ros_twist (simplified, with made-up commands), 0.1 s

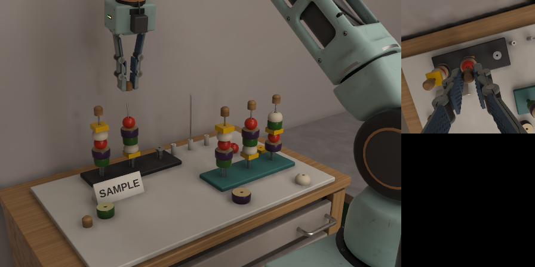R 696 77 244, 18 1 -98, 7 -100 0, 18. Base. Camera -242 476 517, 78 -50 -37, -54 -84 0

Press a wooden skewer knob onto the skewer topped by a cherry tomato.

twist: {linear: {x: 0.000, y: 0.000, z: 0.000}, angular: {x: 0.00, y: 0.00, z: 0.00}}
gripper: {position: 0.000}
cmd_vel: {linear: {x: 0.000, y: 0.000}, angular: {z: 0.00}}
